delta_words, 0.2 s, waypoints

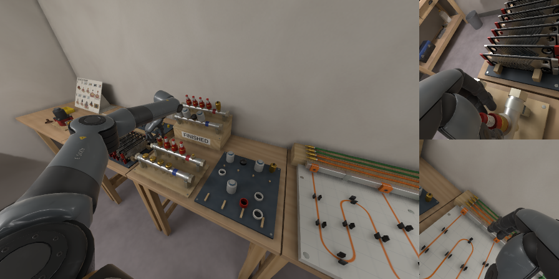R 469 172 101, 0 100 -1, 38 1 93, 96, tips 17 -13 122, 29 106 123, 6 107 125, -18 107 121. L -281 441 632, 18 98 9, 88 -20 44, 28, tips 17 -24 123, 25 -68 124, 6 -69 125, -13 -40 67. Base. Head 22 36. Camera 576, 0 58 81, 100 0 0

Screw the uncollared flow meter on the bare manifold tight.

R right 0 tipaway 0 L right 1 down 1 near 1 ccw 24 close 1t500500500i500500500m500500499r500500500 B500500500
